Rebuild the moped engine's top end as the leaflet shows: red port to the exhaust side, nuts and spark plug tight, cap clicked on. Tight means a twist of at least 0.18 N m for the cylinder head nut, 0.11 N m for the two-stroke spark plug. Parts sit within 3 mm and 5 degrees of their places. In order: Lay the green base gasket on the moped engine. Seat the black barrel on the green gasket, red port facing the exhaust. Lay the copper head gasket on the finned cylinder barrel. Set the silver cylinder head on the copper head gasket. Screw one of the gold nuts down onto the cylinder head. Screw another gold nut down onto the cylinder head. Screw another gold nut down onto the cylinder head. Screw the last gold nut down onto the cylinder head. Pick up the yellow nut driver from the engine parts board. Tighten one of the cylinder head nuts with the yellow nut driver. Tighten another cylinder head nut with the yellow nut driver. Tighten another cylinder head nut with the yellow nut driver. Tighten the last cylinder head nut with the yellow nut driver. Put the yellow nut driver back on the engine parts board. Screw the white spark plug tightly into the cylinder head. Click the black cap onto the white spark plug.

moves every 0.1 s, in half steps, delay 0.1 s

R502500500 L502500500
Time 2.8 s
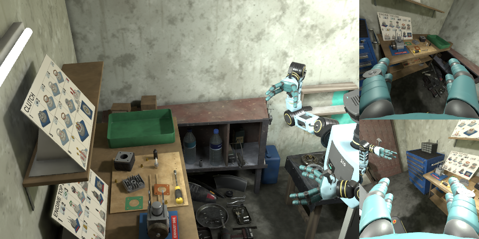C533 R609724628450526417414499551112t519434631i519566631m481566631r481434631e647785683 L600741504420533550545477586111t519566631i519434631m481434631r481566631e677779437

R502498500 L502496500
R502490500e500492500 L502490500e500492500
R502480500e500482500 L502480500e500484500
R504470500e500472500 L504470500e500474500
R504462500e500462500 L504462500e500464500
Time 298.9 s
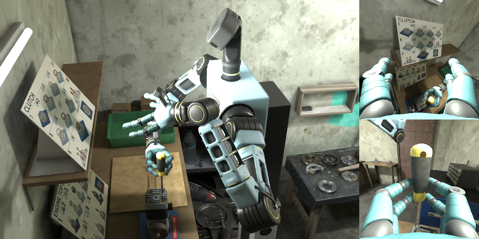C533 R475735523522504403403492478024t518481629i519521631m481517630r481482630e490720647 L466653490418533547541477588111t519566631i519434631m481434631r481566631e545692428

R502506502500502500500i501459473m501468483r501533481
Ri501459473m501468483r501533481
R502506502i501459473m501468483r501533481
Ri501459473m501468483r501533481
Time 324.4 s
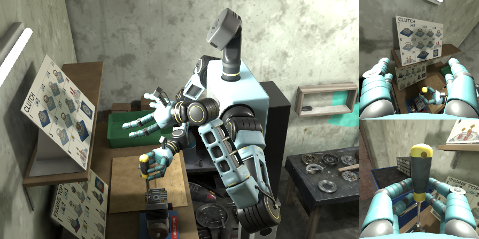C533 R461737521442507419419495558024t518482629i519522630m481518631r481483631e501730642 L466653490418533547541477588111t519566631i519434631m481434631r481566631e545692428

Ri501458473m502466481r502532482
Ri501458473m502466481r502532482
R502502502500500500500i501458473m502466481r502532482
R500502502500488500500i501458473m502466481r502532482
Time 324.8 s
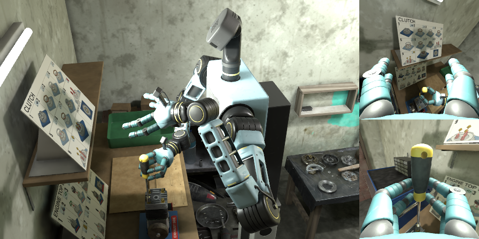C533 R461737521440507420420496560024t518482629i519522630m481518631r481483630e502731641 L465653490418533547541477588111t519566631i519434631m481434631r481566631e545692428

R499502504500474500500i501458473m502466481r502532482
R497502505500464500500i501458473m502466481r502532482
R497500507500460500500i501458473m502466481r502532482
R499494506500470500500i501458473m502466481r502532482
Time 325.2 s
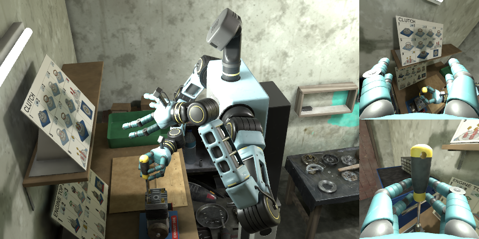C533 R461737521452507413412496548024t518482629i519522630m481518631r481483631e499727644 L465653490418533547541477588111t519566631i519434631m481434631r481566631e545692428

R501488504i501458473m502466481r502533482
Ri501458473m502466481r502533482
R502494502500498502500i501458473m501466481r502533482
Ri501458473m501466481r501533482
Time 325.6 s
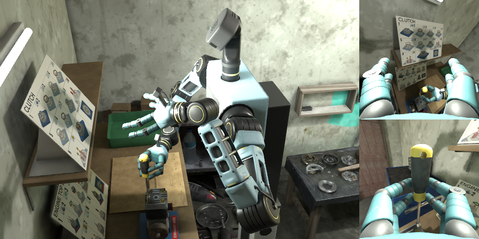C533 R460736522461507408408496539024t518482629i519522630m481518631r481483631e495724647 L465653490418533547541477588111t519566631i519434631m481434631r481566631e545692428

Rt500525488i501458473m501466481r501533482
Ri501458473m501466481r501533482
Ri501458473m501466481r501533482
R503484506500496500500i501458473m501466481r501533482
R505460509500488500500i501458473m501466481r501533482
R510446525500468500500i501458473m501466481r501533482
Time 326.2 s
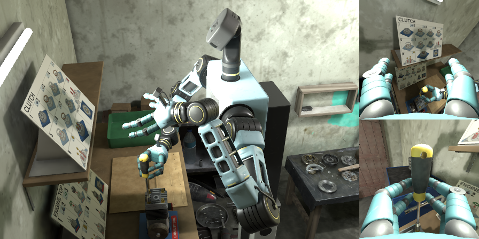C533 R460736522462507408408495538024t518482629i519522630m481518631r481483631e495723647 L465653490418533547541477588111t519566631i519434631m481434631r481566631e545692428

R519450550500440500500i501458473m501466481r501533482
R528470571500418500500i501458473m501466481r501533482
R533490586502404500500i501458473m501466481r501533482e501460536
R532512580500412500500i501458473m501466481r501533482e492478511
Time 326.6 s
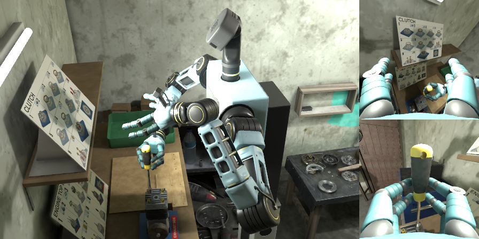C533 R463728527487507401401495513024t518482629i519521630m481518631r481483631e491714655 L465653490418532547541477588111t519566631i519434631m481434631r481566631e545692428

R523528561500430500500i501458473m501466481r501533482e482494490
R513532536498454500500i501458473m501466481r501533482
R507522517i501458473m501466481r501533482
Ri501458473m501466481r501533482
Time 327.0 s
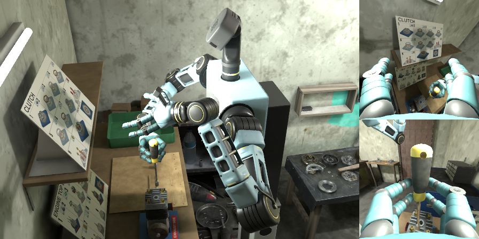C533 R468731538528507404404496472024t518482629i519521630m481518631r481483631e490711656 L465653490418533547541477588111t519566631i519434631m481434631r481566631e545692428

Ri501458473m501466481r501533482
R505500503i501458473m501466481r501533482
Ri501458473m501466481r501533482
Ri501458473m501466481r501533482
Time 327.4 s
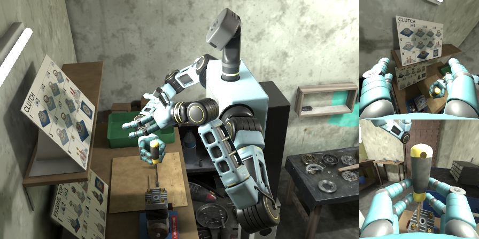C533 R468733538532507406406495467024t518482629i519521630m481518631r481483631e489712655 L465653490418533547541477588111t519566631i519434631m481434631r481566631e545692428

Ri501458473m501466481r501533482
R500500500i501458473m501466481r501533482
R500502500i501458473m501466481r501533482
Ri501458473m501466481r501533482
R502500500i501458473m501466481r501533482
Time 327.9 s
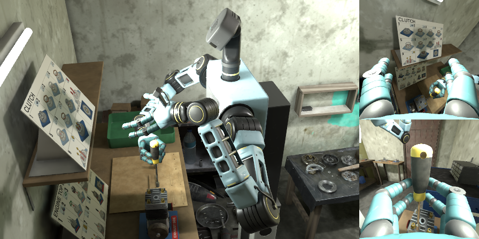C533 R468733538532507406406495467024t518482629i519521630m481518631r481483631e489712654 L465653490418533547541477588111t519566631i519434631m481434631r481566631e545692428

Ri501458473m501466481r501533482
Ri501458473m501466481r501533482
Ri501458473m501466481r501533482
R506500501i501458473m501466481r501533482
R521502495500496500500i501458473m501466481r501533482
R537504489i501458473m501466481r501533482
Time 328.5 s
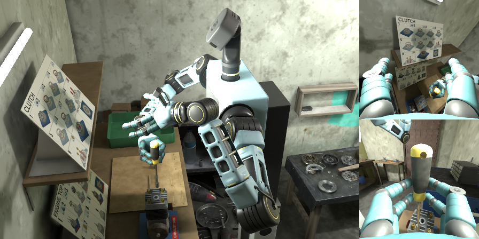C533 R468733538532507406406495467024t518482629i519521630m481518631r481483631e489712654 L465653490418533547541477588111t519566631i519434631m481434631r481566631e545692428

R537506489500504500500i501458473m501466481r501533482
R525506492500512500500i501458473m501466481r501533482
R512506500500514500500i501458473m501466481r501533482
Ri501458473m501466481r501533482
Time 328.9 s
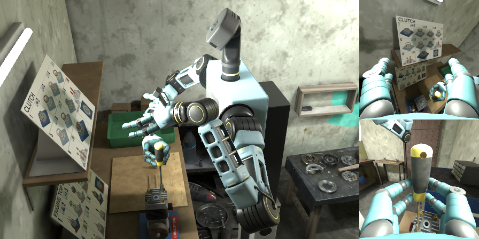C533 R473734536531507405405495468024t518482629i519521630m481518631r481483631e491713655 L465653490418533547541477588111t519566631i519434631m481434631r481566631e545692428

Ri501458473m501466481r501533482
Ri501458472m501466480r501533481
Ri501458472m501466480r501533481
Ri501458473m501466481r501533482
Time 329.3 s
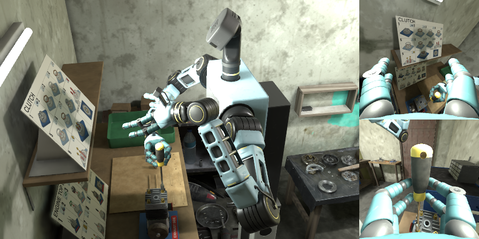C533 R473735537527507404404495472024t518482629i519521630m481518631r481483631e492713656 L465653490418533547541477588111t519566631i519434631m481434631r481566631e545692428

R504500499500504500500i501459473m501466481r501533481
R504502499500512500500i501459473m501466481r501533481
R504502499500514500500i501459473m501466481r501533481
Ri501459473m501466481r501533481
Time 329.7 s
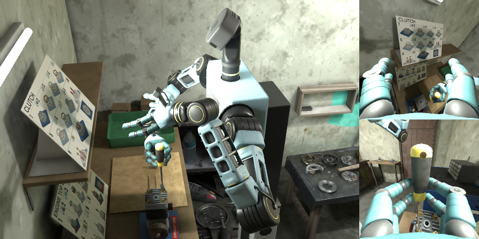C533 R473735536525507404403495474024t518482629i519521630m481518631r481483631e493714656 L465653490418533547541477588111t519566631i519434631m481434631r481566631e545692428

Ri501459473m501466481r501533481
R502500502500502500500i501459473m501466481r501533481
Ri501459473m501466481r501533481
Ri501459473m501466481r501533481
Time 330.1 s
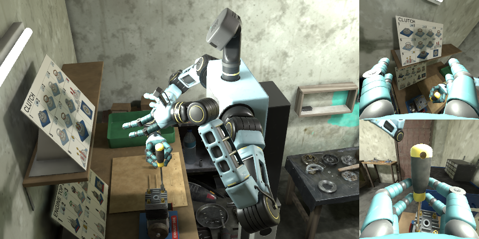C533 R473735536521507403402495479024t518482629i519521630m481518631r481483631e494714657 L465653490418533547541477588111t519566631i519434631m481434631r481566631e545692428

Ri501459473m501466481r501533481
Ri501459473m501466481r501533481
Ri501459473m501466481r501533481
R503498504i501459473m501466481r501533481
Ri501459473m501466481r501533481
Ri501459473m501466481r501533481
Ri501459473m501466481r501533481
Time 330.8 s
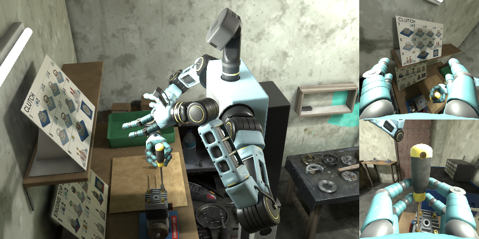C533 R473735536521507402402496479024t518482629i519521630m481518631r481483631e494714657 L465653490418533547541477588111t519566631i519434631m481434631r481566631e545692428

Ri501459473m501466481r501533481
Ri501459473m501466481r501533481
Ri501459473m501466481r501533481
R502498502500504500500i501459473m501466481r501533481
R502498502500508500500i501459473m501466481r501533481
R502498502500508500500i501459473m501466481r501533481
Ri501459473m501466481r501533481
Ri501459473m501466481r501533481
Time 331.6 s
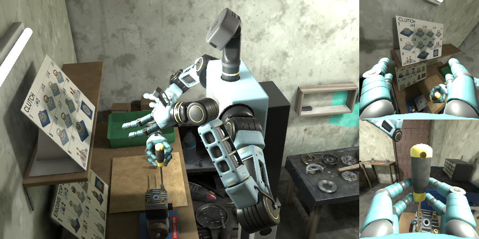C533 R473735536518507402402496482024t518482629i519521630m481518631r481483631e495713658 L465653490418533547541477588111t519566631i519434631m481434631r481566631e545692428

R502500500i501459473m501466481r501533481
hold
hold
R504500501500504500500
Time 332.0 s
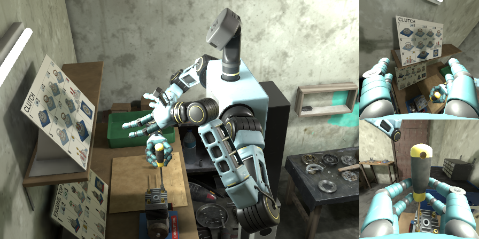C533 R473735536517507402402496483024t518482629i519521630m481518631r481483631e496714658 L465653490418533547541477588111t519566631i519434631m481434631r481566631e545692428

R504500501500508500500
R502500502500508500500
hold
hold
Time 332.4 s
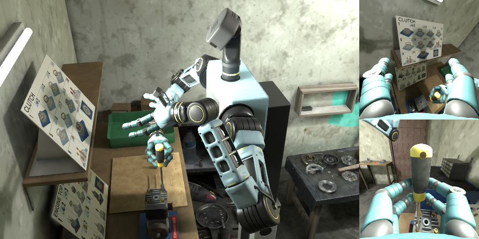C533 R473735536514507401401496486024t518482629i519521630m481518631r481483631e497714658 L465653490418533547541477588111t519566631i519434631m481434631r481566631e545692428

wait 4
R504500501
R504502501
R502504502500502500500
R502504502500510500500
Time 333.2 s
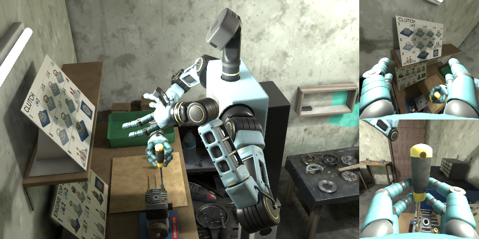C533 R473736536513508401401496486024t518482629i519521630m481518631r481483631e497714659 L465653490418533547541477588111t519566631i519434631m481434631r481566631e545692428

R504502501500516500500
R504500501500516500500
hold
hold
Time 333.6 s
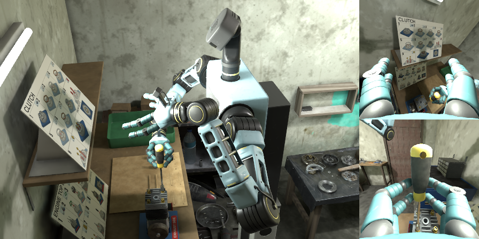C533 R473736536506508400400496494024t518482629i519521630m481518631r481483631e499714660 L465653490418533547541477588111t519566631i519434631m481434631r481566631e545692428

hold
hold
hold
R504502501500506500500
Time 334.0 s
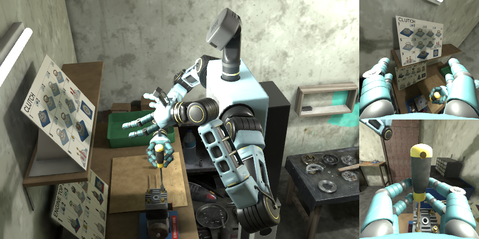C533 R473736536505508400400496495024t518482629i519521630m481518631r481483631e500714660 L465653490418533547541477588111t519566631i519434631m481434631r481566631e545692428

R504504501500514500500
R506506499500532500500e549522505
R508506499500548500500
R510504499500560500500
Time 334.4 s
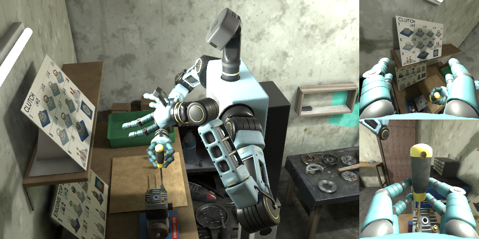C533 R473736536499508400400496501024t519482629i519521630m481518631r481483631e502715660 L465653490418533547541477588111t519566631i519434631m481434631r481566631e545692428

R510504499500566500500
R508504499500570500500i501459474m501465480r501532482
R506504499500570500500e651564444
R506504497500572498500
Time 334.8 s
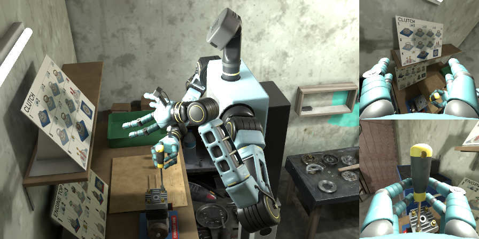C533 R474736536467507406406495533024t519482629i519522630m481518631r481483630e517722659 L465653490418533547541477588111t519566631i519434631m481434631r481566631e545692428

R506504497500568498500
R504504499502552498500
R502504502502532498500t500524489i501458473m501463478r501531483
Ri501457473m501463478r501530484
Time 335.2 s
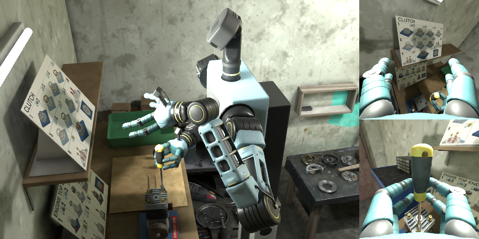C533 R474736535437507423422495563024t519483628i519523631m481519632r481484630e541730647 L466653490418533547541477588111t519566631i519434631m481434631r481566631e545692428

Ri501457473m501462478r501530484
Ri501457473m501462478r501530484
Ri501457473m501462478r501530484
R500504502500496498500t499523490i501457472m501463477r501530484
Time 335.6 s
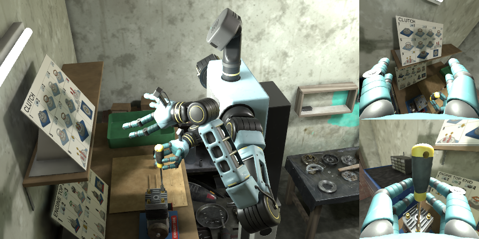C533 R474736536433507426426495567024t519483628i519523631m481519632r481484630e545730645 L465653490418533547541477588111t519566631i519434631m481434631r481566631e545692428

R498504502500482498500i501457472m501462477r501530484
R496504503500470500500
R495504505500462500500i501456471m501462477r501530484
R495500507500466498500i501457472m501463478r501530484
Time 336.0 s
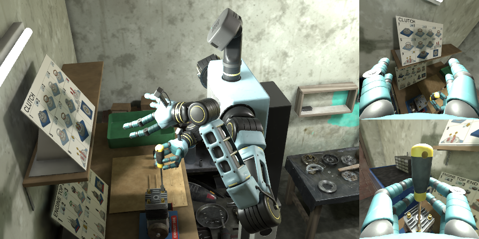C533 R474736535440507421420495560024t518483628i519522631m481519631r481484630e538730649 L466653490418532547541477588111t519566631i519434631m481434631r481566631e545692428

R497496505500478498500t500525488i501458472m501464479r501531483
R498492502i501459473m501466480r501532482
R502492502500496500500i501459474m501466481r501533482
R504494501i501459474m501466481r501533482
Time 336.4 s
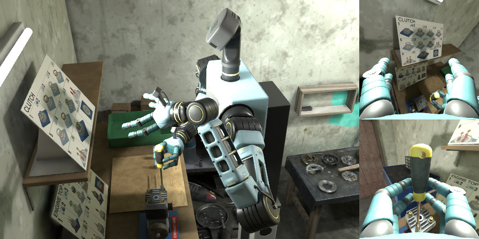C533 R474736536452508413412496548024t519481629i519521630m481517630r481482631e527726656 L465653490418533547541477588111t519566631i519434631m481434631r481566631e545692428

Ri501459474m501466481r501533482
Ri501459474m501466480r501533482
Ri501459474m501466480r501533482
Ri501459474m501466481r501533482
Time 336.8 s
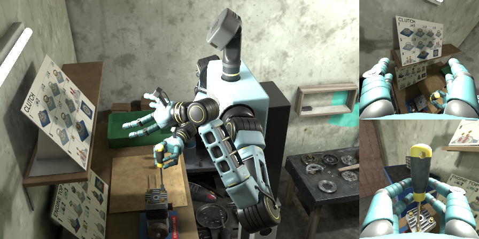C533 R474736536453508412412496547024t519481629i519521630m481517630r481483631e525726656 L465653490418533547541477588111t519566631i519434631m481434631r481566631e545692428

Ri501459474m501466481r501533482
R502486502500496500500i501459474m501466481r501533482
R503466504502490500500i501459474m501466481r501533482
R505460518506474497500i501459474m501466481r501533482
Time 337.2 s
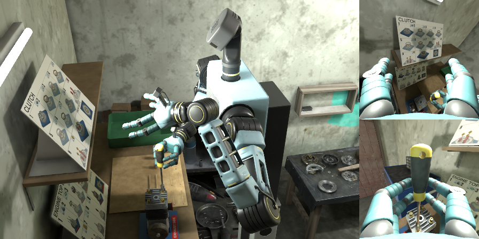C533 R474735536454508412411496546024t519481629i519521630m481517630r481482631e525725656 L465653490418533547541477588111t519566631i519434631m481434631r481566631e545692428

R510476539513452494500i501459474m501466481r501533482
R511504561521432493500i501459474m501466481r501533482
R511532577529418494500i501459474m501466481r501533482e395348556
R508554586538412495500i501459474m501466481r501533482e423384529
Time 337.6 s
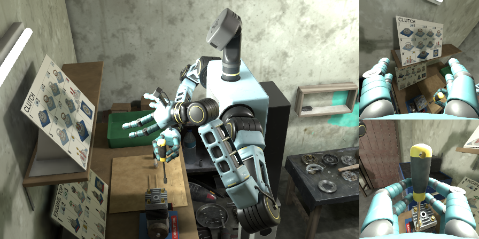C533 R477732541479515403402495520024t519481629i519521630m481517630r481482631e507711666 L465653490418532547541477588111t519566631i519434631m481434631r481566631e545692428

R513580591551404501500i501459474m501466481r501533482
R518600596564398509500i501459474m501466480r501533481
R518614596574402520500i501459474m501466481r501533481
R518622594579412529500i501459474m501466481r501533481
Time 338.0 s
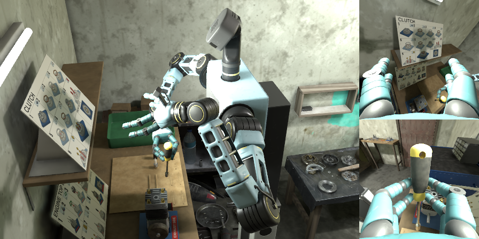C533 R480744555529539413406495467024t519481629i519521630m481517630r481482631e496696668 L465653490418533547541477588111t519566631i519434631m481434631r481566631e545692428

R519630588580430539500i501459474m501466480r501533481
R520634582577450545500i501459474m501466480r501533481
R521638574574474550500i501459474m501466480r501533481e472512472
R522640566572498550500i501459474m501466480r501533481
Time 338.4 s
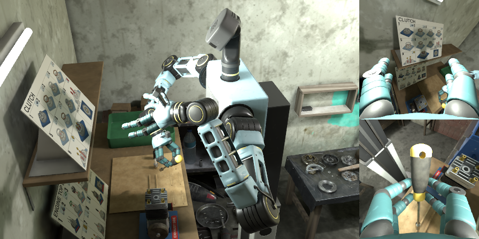C533 R483766569543577452425500433024t519481629i519521630m481517630r481482631e487697663 L465653490418533547541477588111t519566631i519434631m481434631r481566631e545692428

R520642556567522547500i501459474m501466480r501533481
R519644546565542543500i501459474m501466480r501533481
R515646534560562536500i501459474m501466480r501533481
R511646523555574528500i501459474m501466481r501533481
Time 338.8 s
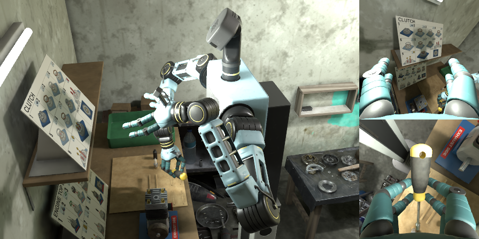C533 R486790579519597483417506444024t519481629i519521630m481517630r481482631e485703658 L465653490418533547541477588111t519566631i519434631m481434631r481566631e545692428

R508634513543572520500i501459474m501466481r501533481
R507616507530562512500i501459474m501466481r501533481e513574435
R507590503517542508500i501459474m501466481r501533481e511552450
R506568501i501459474m501466481r501533481
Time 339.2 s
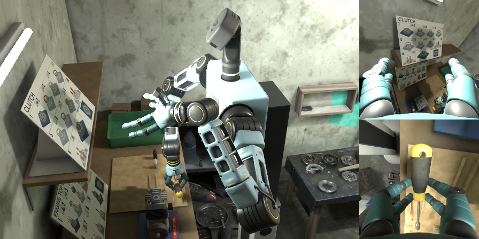C533 R486813582506600502402506483024t519481629i519521630m481517630r481482631e487718646 L465653490418533547541477588111t519566631i519434631m481434631r481566631e545692428

R504540501i501459474m501466481r501533481
R502520502i501460474m501466481r501533481
Ri501460474m501466481r501533481
Ri501460474m501466481r501533481
